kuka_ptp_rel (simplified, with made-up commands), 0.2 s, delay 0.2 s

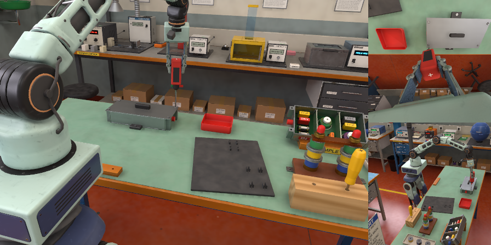R joints 5 52 -13 52 16 68 -33, 717 -108 244, 17 4 -98, -28 96 -1, 41. Torso joints 446. Base. Camera -371 -411 555, 87 21 -45, 25 -97 3

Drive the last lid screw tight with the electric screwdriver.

PTP_REL {A1 -0.01, A2 -0.03, A3 0.00, A4 0.05, A5 0.00, A6 -0.03, A7 0.00}
GRIP(29.5)
